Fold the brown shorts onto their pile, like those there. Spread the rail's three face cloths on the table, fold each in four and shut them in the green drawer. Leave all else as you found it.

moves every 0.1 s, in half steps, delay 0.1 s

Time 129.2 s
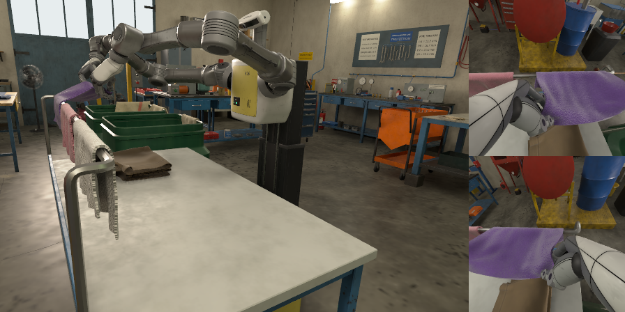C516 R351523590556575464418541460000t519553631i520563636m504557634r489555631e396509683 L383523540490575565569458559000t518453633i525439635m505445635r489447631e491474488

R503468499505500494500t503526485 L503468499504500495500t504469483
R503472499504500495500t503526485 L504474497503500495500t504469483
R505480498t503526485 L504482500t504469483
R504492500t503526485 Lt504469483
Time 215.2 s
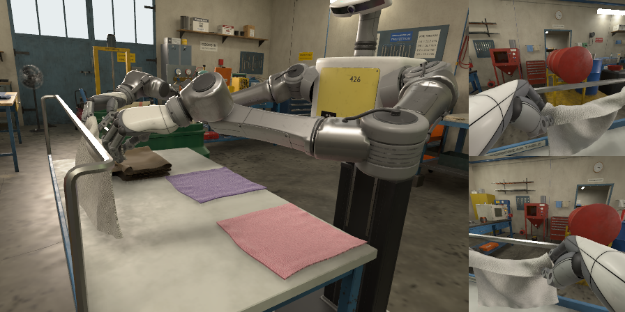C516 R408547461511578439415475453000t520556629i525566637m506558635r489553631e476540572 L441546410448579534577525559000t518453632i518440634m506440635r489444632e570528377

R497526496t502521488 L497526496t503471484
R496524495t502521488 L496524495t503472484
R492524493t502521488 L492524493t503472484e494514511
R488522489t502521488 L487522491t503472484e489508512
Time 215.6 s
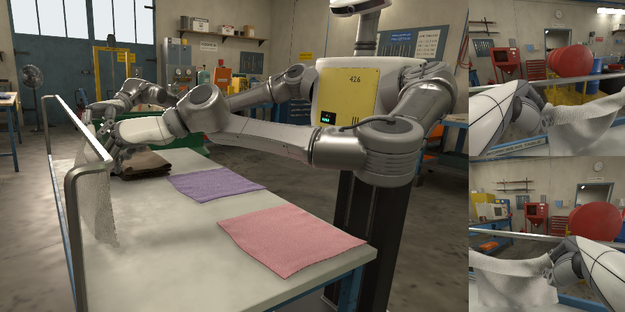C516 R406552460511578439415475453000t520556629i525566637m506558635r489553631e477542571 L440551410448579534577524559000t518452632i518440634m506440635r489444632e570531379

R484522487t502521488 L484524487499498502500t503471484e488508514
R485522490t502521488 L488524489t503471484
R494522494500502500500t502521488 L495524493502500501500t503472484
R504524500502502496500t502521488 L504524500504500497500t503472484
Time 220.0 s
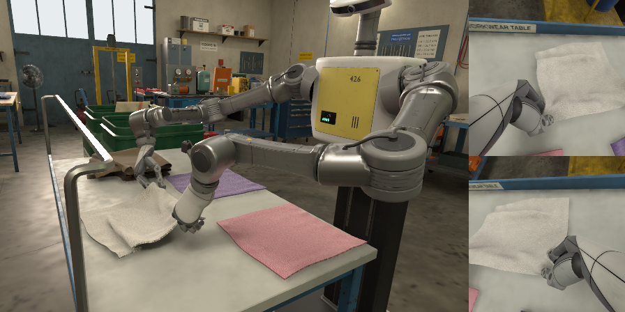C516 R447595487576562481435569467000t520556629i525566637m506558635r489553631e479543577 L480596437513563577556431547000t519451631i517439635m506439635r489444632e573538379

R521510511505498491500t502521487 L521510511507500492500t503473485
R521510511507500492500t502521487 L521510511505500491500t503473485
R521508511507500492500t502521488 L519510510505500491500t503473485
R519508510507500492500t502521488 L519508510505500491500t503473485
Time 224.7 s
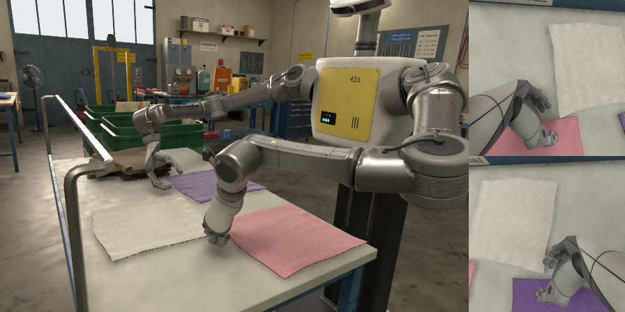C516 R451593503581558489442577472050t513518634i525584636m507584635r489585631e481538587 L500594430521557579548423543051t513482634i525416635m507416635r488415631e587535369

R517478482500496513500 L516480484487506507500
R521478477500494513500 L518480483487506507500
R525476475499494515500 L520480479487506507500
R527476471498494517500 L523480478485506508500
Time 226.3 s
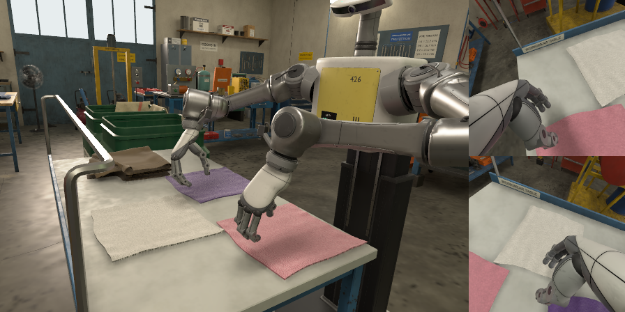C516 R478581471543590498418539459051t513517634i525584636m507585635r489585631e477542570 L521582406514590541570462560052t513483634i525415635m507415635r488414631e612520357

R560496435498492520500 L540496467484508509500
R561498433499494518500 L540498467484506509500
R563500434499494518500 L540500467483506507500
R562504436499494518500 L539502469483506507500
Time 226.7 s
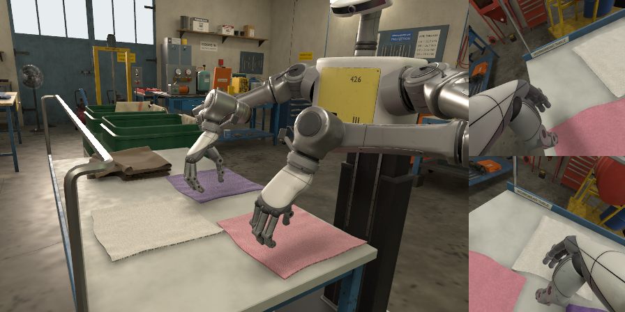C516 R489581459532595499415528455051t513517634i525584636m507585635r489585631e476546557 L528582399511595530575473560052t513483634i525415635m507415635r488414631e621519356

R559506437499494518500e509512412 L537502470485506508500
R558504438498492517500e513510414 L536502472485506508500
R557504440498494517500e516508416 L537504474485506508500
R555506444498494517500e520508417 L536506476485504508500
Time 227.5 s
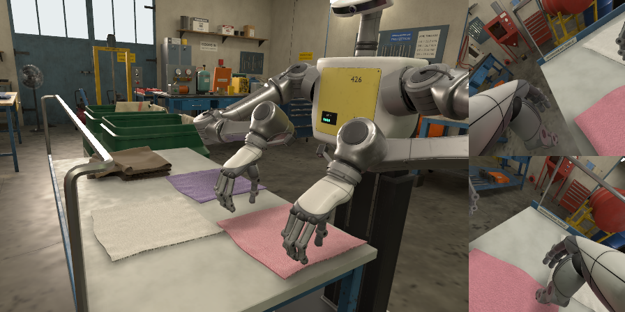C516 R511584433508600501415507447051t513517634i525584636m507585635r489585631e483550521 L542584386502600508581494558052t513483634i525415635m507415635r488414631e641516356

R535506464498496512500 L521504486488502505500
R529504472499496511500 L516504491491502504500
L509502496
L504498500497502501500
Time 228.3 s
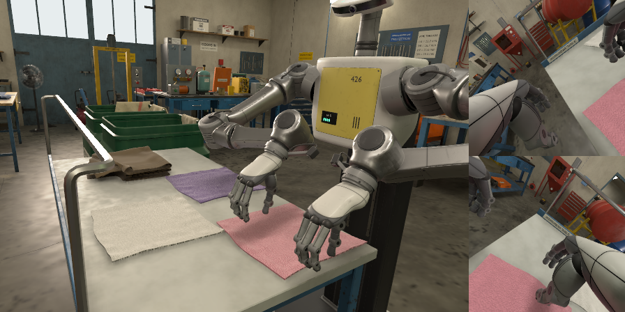C516 R518585425499600500417499445051t513517634i525584636m507585635r489585631e488550510 L547586382498600500583502555052t513483634i525415635m507415635r488414631e647516357

R498498504 L500498504
hold
L498498504
hold
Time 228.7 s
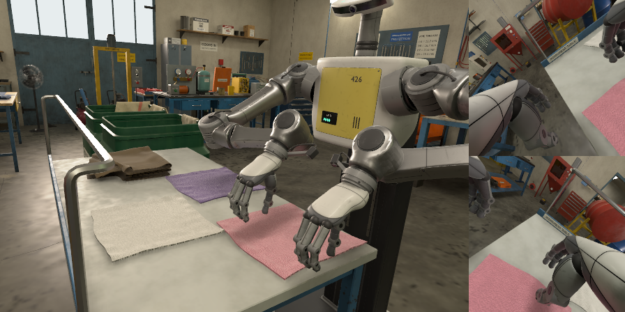C516 R518585425499600500417499445051t513517634i525584636m507585635r489585631e488550510 L547586382498600500583502555052t513483634i525415635m507415635r488414631e647516357

R501500503
hold
B495496500
B486487500
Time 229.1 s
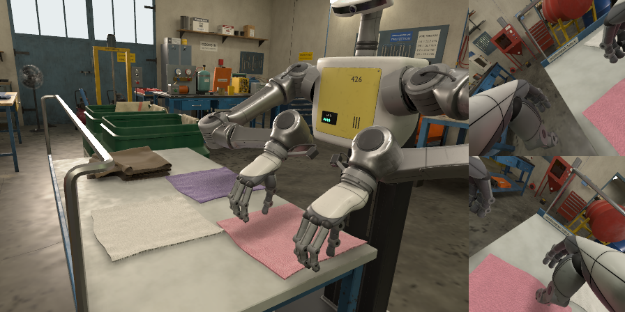C516 R518586425499600500417499445051t513517634i525584636m507585635r489585631e488550511 L547586382498600500583502555052t513483634i525415635m507415635r488414631e647516358

L502496508 B474477500
B465468500
B458462500
B456460501
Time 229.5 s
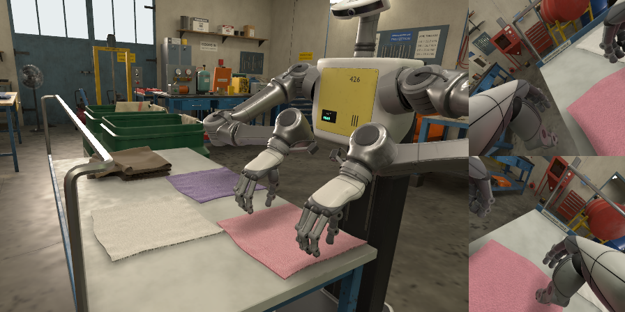C516 R523585443499600500417499445051t513517634i525584636m507585635r489585631e492550528 L551585401498600499583502555052t513483634i525415635m507415635r488414631e652516375

B458462501
B464467500
B472475500
B483485500
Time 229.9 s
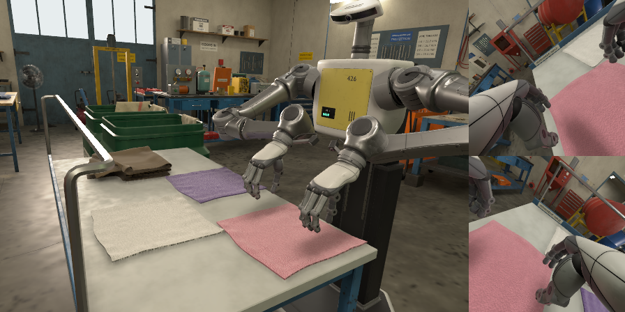C516 R528585462499600500417499444051t513517634i525584636m507585635r489585631e497550544 L556585419498600499583502555052t513483634i525415635m507415635r488414631e656516392

hold
hold
hold
hold
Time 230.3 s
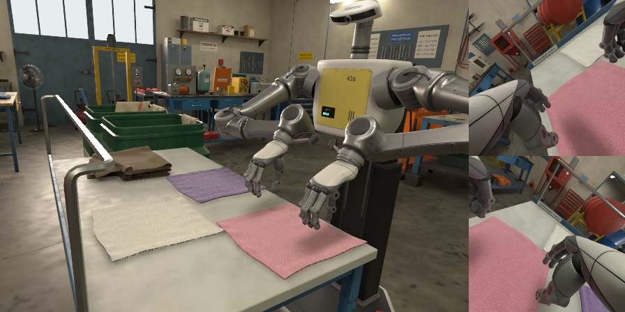C516 R528586464499600500417499444051t513517634i525584636m507585635r489585631e498550550 L557586422498600500583502556052t513483634i525415635m507415635r488414631e657517397

hold
hold
hold
hold
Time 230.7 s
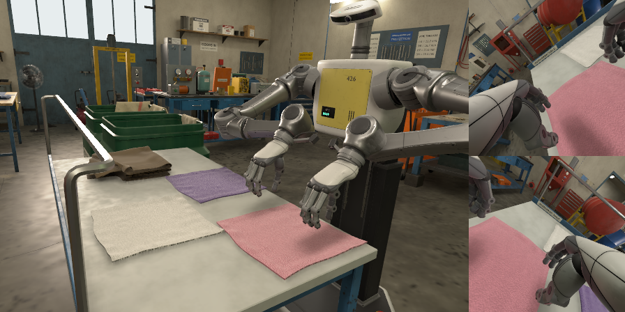C516 R529585465499600500417499444051t513517634i525584636m507585635r489585631e498550550 L557586422498600499583502555052t513483634i525415635m507415635r488414631e658516397

hold
hold
R500506504 L500504504
R500514504 L500514504
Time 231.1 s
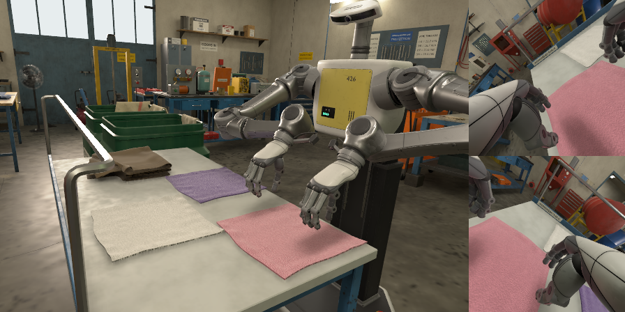C516 R529586465499600500417499444051t513517634i525584636m507585635r489585631e498550550 L557586422498600499583502555052t513483634i525415635m507415635r488414631e657517397

R501522503 L500524504
R501526503 L499528506
R499532502 L499530506
R499536502 L497534505
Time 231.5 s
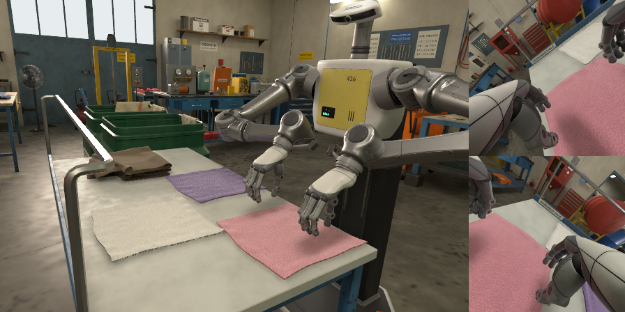C516 R529592465499600500417499444051t513517634i525584636m507585635r489585631e499553551 L557592423498600500583502555052t513483634i525415635m507415635r488414631e657521398

R501538503497500501500 L496536507498500499500
R500536504e504512509 L496536507
R500534504 L499534506
R501530503 L500530504
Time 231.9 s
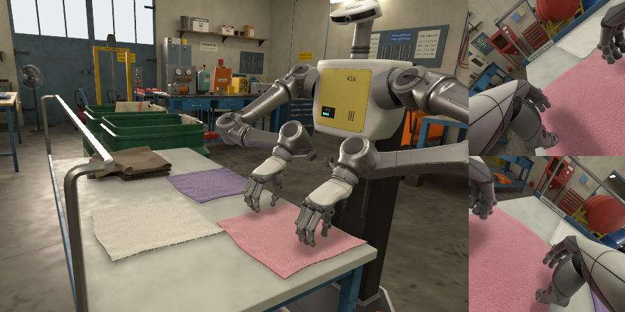C516 R528600465498600499417498444051t513517634i525584636m507585635r489585631e501556553 L556600423499600499583502555052t513483634i525415635m507415635r488414631e655528399

R501524503 L500524504
R501518503 L500518504
hold
R501502503 L500500504
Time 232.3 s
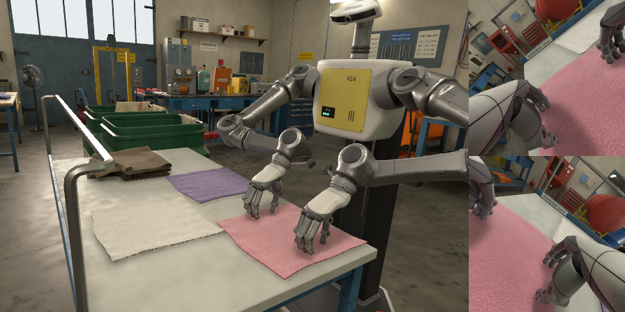C516 R529604465498600499417498444051t513517634i525584636m507585635r489585631e502558554 L556604424499600499583502556052t513483634i525415635m507415635r488414631e655531399

hold
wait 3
R501500503 L501500503
L501502503
R501502503 L499504502
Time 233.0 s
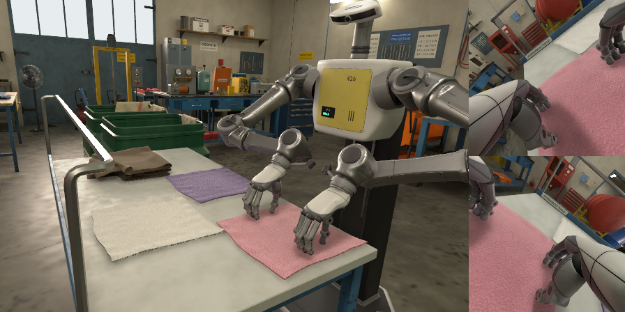C516 R529604465498600499417498444051t513517634i525584636m507585635r489585631e502558554 L556604424499600499583502555052t513483634i525415635m507415635r488414631e655531399

L499504502
L501506503
R501500503 L501504503
R501502503 L501504503
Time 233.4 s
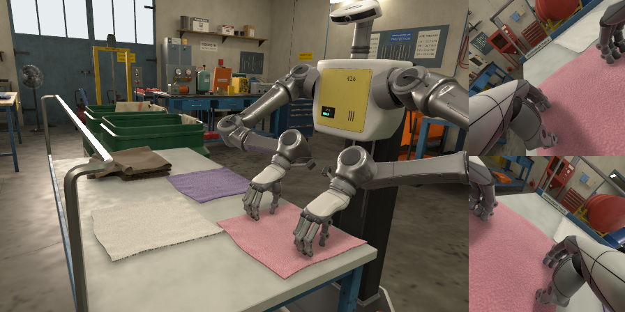C516 R529605465498600499417498444051t513517634i525584636m507585635r489585631e502559554 L556606424499600499583502555052t513483634i525415635m507415635r488414631e654532400

L502506501
hold
R499500502
R499502502t500503500i500499500r500498500 Lt500498500r500503500
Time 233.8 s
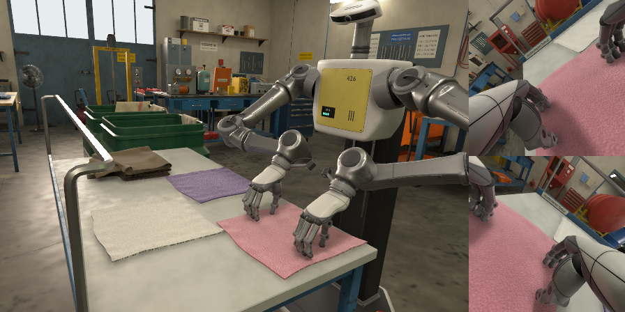C516 R529605465498600499417498444051t513517634i525584636m507585635r489585631e502559555 L556606424498600499583502555052t513483634i525415635m507415635r488414631e655532400

Rt501507500i500497500m500498500 Lt501492499i500503500m500501500r500506500
R501500503t500502500i500498500r500499500 Lt501486498i499507499m500503499
R501500503t500503500i500498500r500497500 Lt502480497i499510499m500505500
R502502501t500507499i499495499m500497499r500493500 Lt501484497i499509499m500505499r500502500
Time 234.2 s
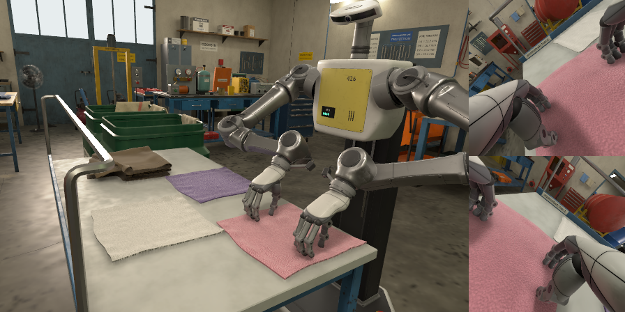C516 R528606465498600499417498444045t514521634i525582636m507583635r489584631e502559555 L556606424499600499583502555040t515475633i525419635m507417634r488420631e655533400

Rt500508499 Lt500493499i500505500m500504500r500503500
R501500503t500505500m500498500 L501504503t499501501m500503500r500505500
Ri500499500r500498500 Lt498504502r500505500
R499502502t499499500m500499500r500498500 Lt499504502r500504500
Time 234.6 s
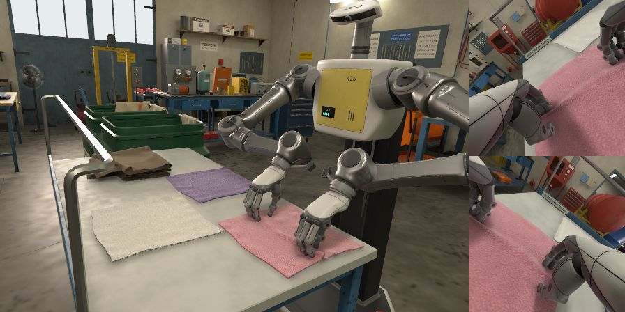C516 R529606465498600499417498444036t515527634i524578635m507581635r489577631e502559555 L555607424498600499583502555025t516465632i524425635m507422634r488424631e654533400

Rm500498500r500497500 L504504502t499504501i500500501m500501501r500503500
Lt499504501r500503500
R501502503 Lm500501501
L504506502t499504501r500501500
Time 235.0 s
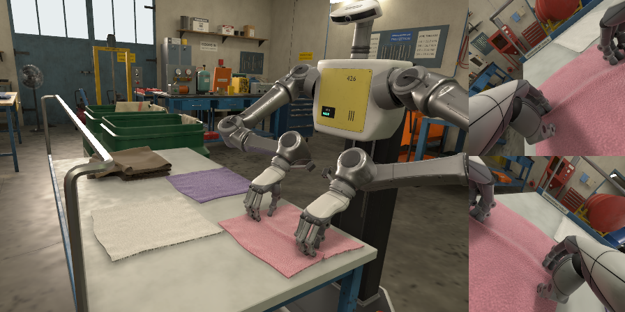C516 R528606465499600499417498445036t515526633i524577635m507579635r489574631e502559555 L555606424498600499583502555027t516467633i524426635m507423635r489429631e655533400

Rt499498500i500501500r500503500 Lt499506501i501498500m500499500r500496500
Rt499496501i500502501m500500501r500505500 Lt498509501i501496500m500498500r500493500
Rr500506500 Lt498510501i501495500m500497500r500492500
Rt499495501i501502501 Lt498510501
R501504503m500501500 Lt498510501i500496501
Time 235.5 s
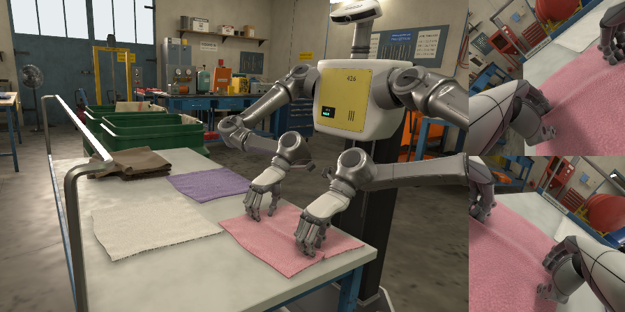C516 R528606465498600499417498445038t514525634i524579635m507579636r489578631e502559555 L556606424498600499583502555033t515471634i525423635m507422635r488422631e655533400

Rt499496501 Lt498509501m500498501
R501502503t499495501i500501500 Lt499508501i500497501
Rt500501500i500498500m500499500r500496500 Lt500501500i500501500r500503500
Rt500507499i500495499m500497499r500493500 L502506501t500494499i500504499m500501500r500506500
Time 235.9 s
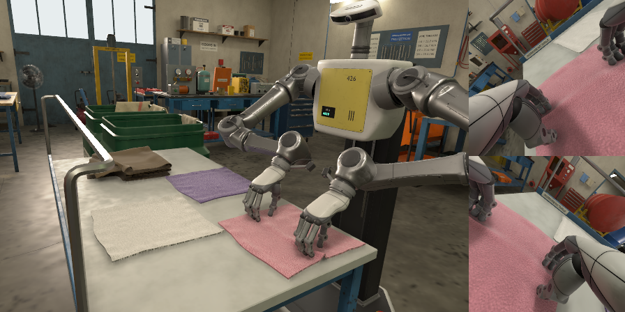C516 R528606465499600499417498445040t514523634i525579636m507580635r489580631e502559555 L556606424498600499583502555041t514478634i525421636m507421635r488420631e654533400

Rt501512498i499492499m500496499 Lt501487498i499507498m500503499
Rt501512497i499493498m500496499r500496500 Lt502482496i499510498m500505499
Rt501517496i499491498m500494499r500497500 Lt502475493i499514497m500507498r500502500
Rt501515496i499491498m500494499r500497500 Lt502475491i499515496m500508498r500502500
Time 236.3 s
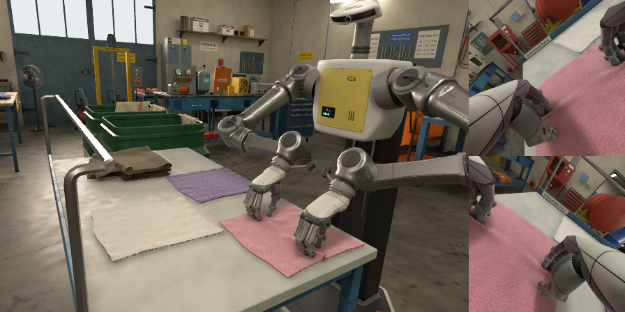C516 R529606465499600499417498444024t516534632i524572634m507576634r489573631e502559555 L556607424498600499583502555022t516464632i524428634m507424634r489426631e654533400

Rt500510498i500494499 Lt500486495i499510497r500503500
R501500503t499502500r500497500 L503502504t498498500i500504499m500503500r500504500
Rt498496502i500500501m500498501r500496500 L503504504t498503502i500502500m500501501r500504500
R501502503t498494502i500501501m500499501 Lt498506503i500501501m500499502r500504500
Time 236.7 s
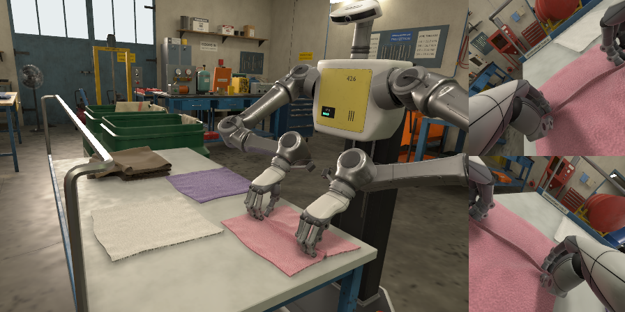C516 R528606465498600499417498444009t518543631i524566633m507571634r489569631e502559555 L556607424498600499583502555005t518454629i524434633m507431633r489430631e654533400

Rt498494502r500497500 L504506502t498507503i500500501r500503500
Rr500498500 Lt498507502i500499501r500503500
Rt499496501 L504506502t498506502r500501500
Rt499495502i501503501r500502500 Lt498507502i501497501r500498500
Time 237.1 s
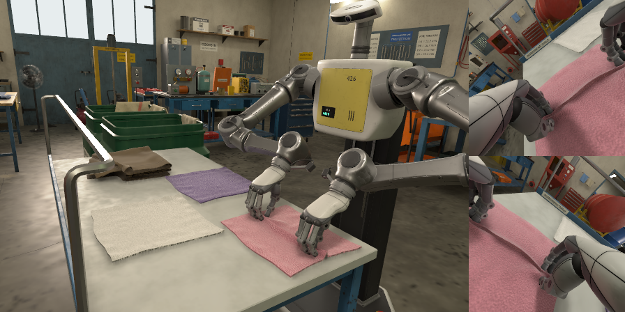C516 R528606465498600499417498444014t517538632i524567634m507570635r489566631e502559555 L556607424498600499583503555011t517460632i524434634m507431634r489434631e655533400

Rt499495502m500501501r500503500 Lt498508503m500500502r500496500
Rt499500500i500501500m499500500r499500500 L502506501t499503501m500499501r500501500
Rt500505499i500497500m500498500r500498500 L502506501t500497499i500501500m500500501
Rt500505499 L504506502t500494499i499503500m500501500
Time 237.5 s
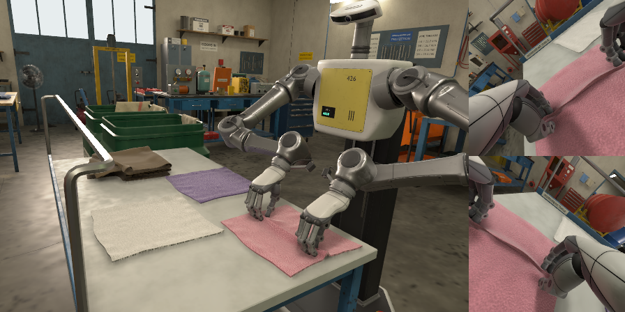C516 R529606465498600499417498444016t516537633i524568635m506570635r488567631e502559555 L556607424498600499583502555015t516463633i525433634m507431635r489432631e654533400

Rt501511496i499493498m500496499 Lt501488496i499506498m500503499
Rt502519493i499489496m500494498r500498500 L502504501t501481493i499511497m500505498
Rt503527488i498484494m499491497 Lt502474488i498516494m500508497r500501500
Rt502525488i498485494 L504504502t502475488
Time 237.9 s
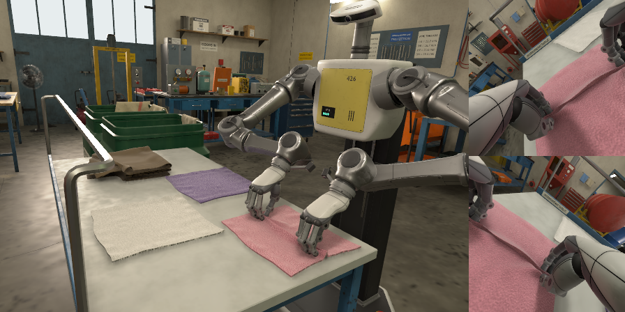C516 R528607465498600499417498445004t518545631i524563634m507567634r489565631e502559555 L556607424498600499583502555005t518455631i524436634m507433634r489434631e655533400

Rt502524488i498484494m500492498r500499500 Lt502475488i498516494m499507498r500502500
Rt502525487i498483493m500492497r500498500 Lt502475487i498517494m499508498r500502500
Rt502525487i498482493 Lt502475486m499509497r500502500
Rt502525487m500492497r500498500 L502506501t503474486i498518493m500509497r500502500
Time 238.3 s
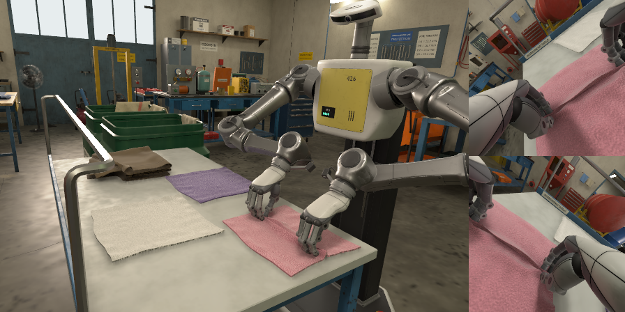C516 R528606465498600499417498445001t518547631i524564634m506564634r489562631e502559555 L555607424498600499583502555002t518454631i524436634m506435634r489437631e655533400

R502504501t502526487i498481493m500491497 Lt503473486i498518493r500502500
Rt503526487r500499500 Lt503473486m500509497
R501502503t503526487r500499500 Lt503473486i498519493
Rt503527486i496481492m499490496r500498500 Lt503473486r500501500
Rt503527486i496480492 Lt503473486
Rt503527486 Lt503472485m500510496
Rt503527486 Lt503472485r500501500
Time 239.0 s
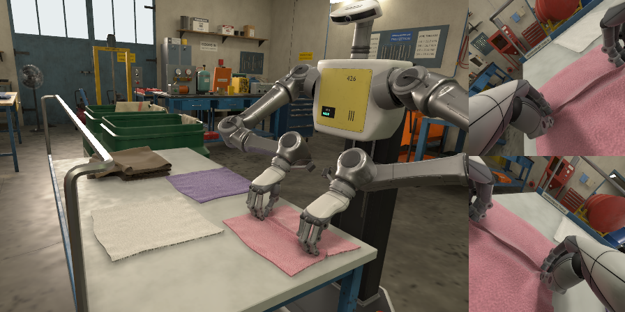C516 R528606465498600499417498445000t518547632i524563635m506563634r489559631e502559555 L555607424498600499583503555002t518454632i523437634m506435634r489440631e655533400

Rt503528485 Lt503472485
Rt503528485m500490496 Lt503472485
R502498501t503528485 L504502502t503472485i498519492
R502490501501502498500t503528485 L504494502500500496500t503472485
R499480502t503528485i497479491r500499500 L502484501t503472485
R499470502t503528485 L502472501501500498500t503471485
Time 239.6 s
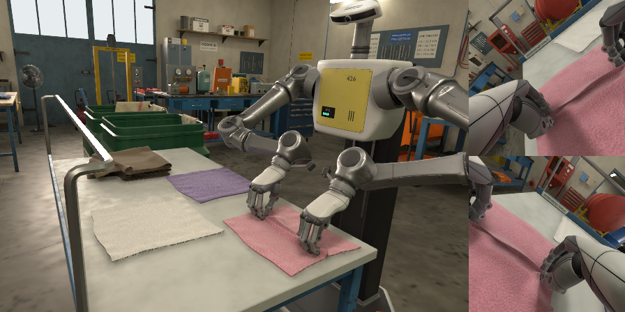C516 R528605465499600499416499445000t518547632i524563635m506563634r489559631e502559554 L556605424500600499583501555002t518454632i523437634m506436634r489440631e654532400

R501464503501500498500t503528485 L501462503t503471485
R503462504t503528485 L502460505501500498500t503471485
R501460503503500499500t503528485 L501460503502500496500t503471485i499520492
R501458503504500497500t503528485e491478488 L501456503502500496500t503471485
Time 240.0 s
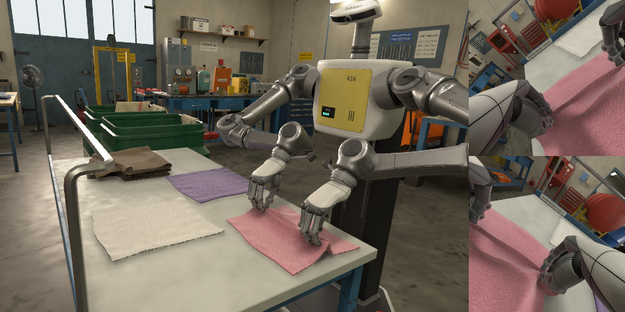C516 R529597465500600500416500445000t518547632i524563635m506563634r489558631e501557553 L556598424501600500583499555002t518454632i523437635m506436634r489440631e655527398

R501456503502500496500t503529485e491476488 L501456503502500496500t503471485r500501500
R501456503503500495500t503529485e491480491 L501456503503500495500t503471485m499511496
R501456503503500495500t503529485e491480491 L501456503504500493500t503471485
R501458503506500494500t503529485m500490496e489472487 L501456503504500493500t503470484
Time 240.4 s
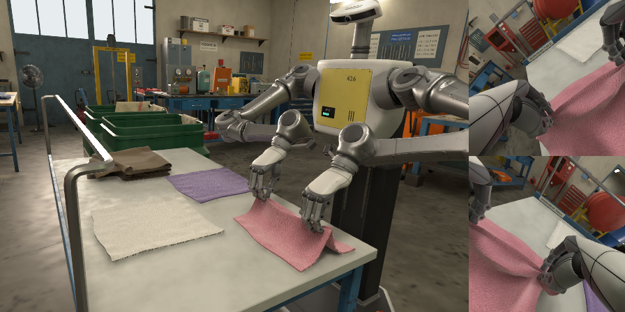C516 R529588465503600502417504445000t518547632i524563635m506563634r489558631e499552551 L556589424504600502583495555001t518454632i525437635m506436635r489441631e654520397

R503460504506500494500t503529485i498478491e483458486 L503458504504500493500t503470484i497520491r500501500
R503462506507500492500t503529485r500499500e477446488 L502462508505500491500t503470484
R504464509506500489500t503529484m500489495e475440491 L504464509506500489500t503470484
R503466511508500486500t503530484e476440494 L503464511509500487500t503470484
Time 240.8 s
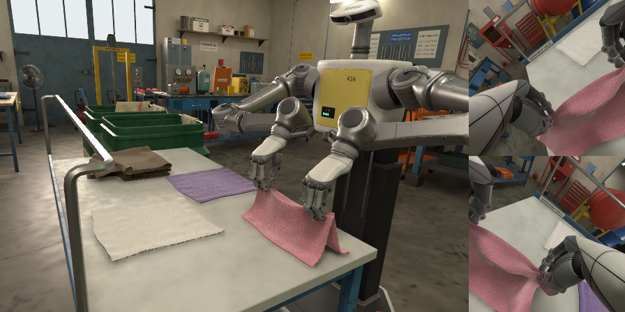C516 R529582466508600506417510445000t518547632i527562635m506563635r489558631e496545549 L557582425509599505583490555001t518454632i526437635m505436635r489442631e653515396

R503468511510500485500t503530484r500499500e479446497 L505468512510500485500t503470484
R505470512510500485500t503530484m499488495e485456499 L504470514509500484500t503470484
R506474515510500485500t503530484e486460501 L504474514509500484500t503470484
R506476515510500485500t503530484e487466502 L506478515510502485500t503470484m500511495
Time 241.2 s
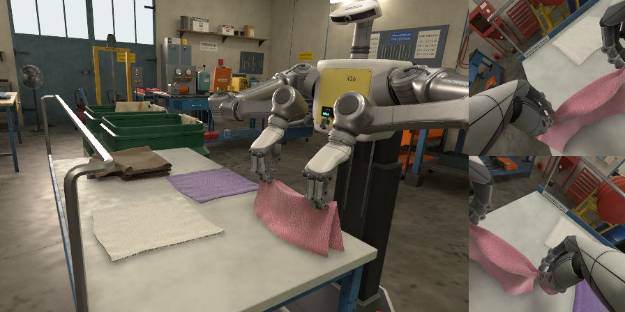C516 R531575468519597513419523447000t518547632i528561635m506563635r489557631e491532549 L558575427520597513581476554001t518454632i526437635m505436635r489442631e649507396

R506480515508500486500t503530484e489470503 L506482515509502487500t503470484
R505482512508500486500t503530484e492474502 L505482512507500488500t503470484
R505486512508500489500t503530484e492474502 L503484511507500488500t503470484
R503488511507500490500t503530484e492472502 L503488511507500490500t503470484i495520492
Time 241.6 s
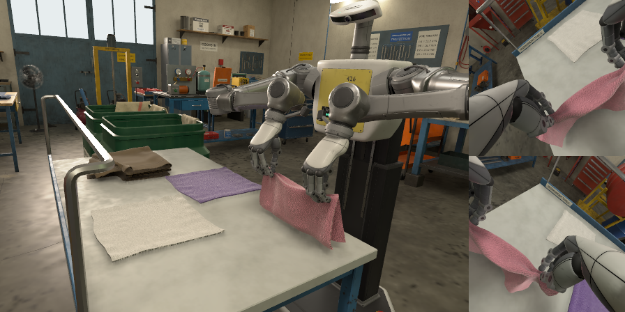C516 R532572471529594519421534449000t518547632i528561635m506563635r489557631e489526549 L560572430529594518578466552001t518454632i526437635m505437635r489442631e646504395

R502492508504500493500t503530484e494478503 L502492508507500492500t503470484
Rt503530484 Lt503470484
Rt503530484 Lt504469484i498521491
Rt503530484 Lt504469484
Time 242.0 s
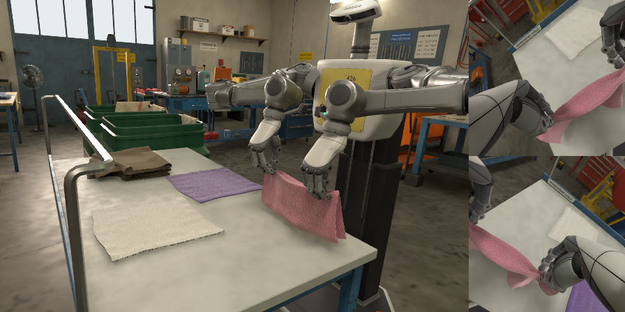C516 R533571472531593521422538449000t518547632i528561635m506563635r489557631e488523550 L560571431532592521577461551001t518454632i524437635m505437635r489442631e645503395

Rt503530484m500488495 Lt504469484r500501500
Rt503530484 Lt504469483
Rt503530483i493480491r500499500 Lt504469483m501511495
Rt504530483 Lt504469483
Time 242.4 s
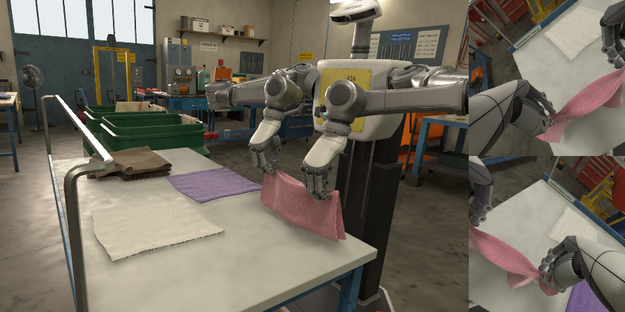C516 R533571472531593521422538449000t518547632i528561635m506562635r489557631e488523550 L560571431532592521577461551000t518454632i529439635m505437635r489442631e645503395

Rt503530484i495479491 Lt504469483
Rt504530483i502477490 Lt504469483
Rt504531483 Lt504469484r500501500
Rt504531483 Lt504469484
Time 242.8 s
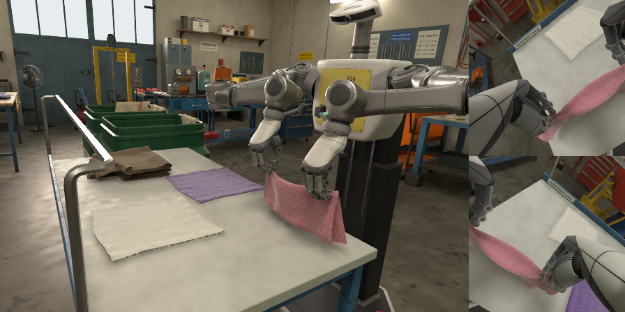C516 R533571472531593521422538449000t518547632i518563635m505560635r489556631e488523550 L560571431532592521577461551000t518453632i529439635m507437635r489443631e645503395

Rt504531483 Lt504469484m499512495
Rt504531483 Lt504469484
Rt504531483 Lt504469483
Rt504531483 Lt504469483
